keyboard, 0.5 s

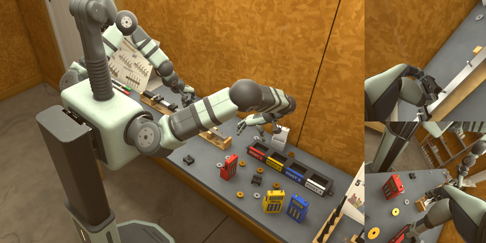R 253 859 916, 0 100 1, -91 0 41, 81, tips 13 -10 103, 18 89 104, 3 90 105, -11 90 102. L 12 903 1190, 0 100 0, -68 0 -73, 32, tips 13 -16 105, 20 -61 106, 5 -61 105, -8 -36 48. Base. Camera 1031, -1 65 76, 100 2 0

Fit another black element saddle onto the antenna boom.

L> a1 f24 k1 e1 l2 x15
